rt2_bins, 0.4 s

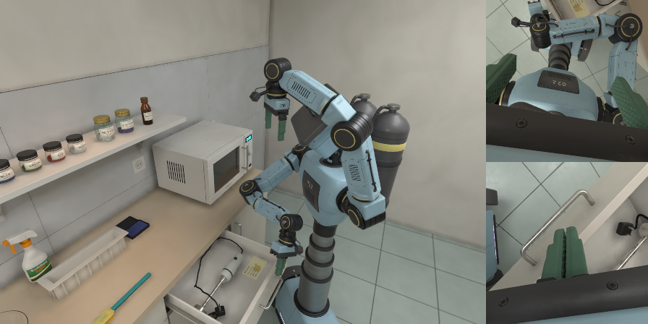R 296 159 874, 33 32 -89, 87 26 41, 1. L 292 16 1425, 0 0 -100, 0 -100 0, 110. Camera 646 860 1777, -24 -85 -46, -96 27 0

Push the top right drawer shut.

0 108 154 67 106 108 189 254 128 128 128 128 128 128 0
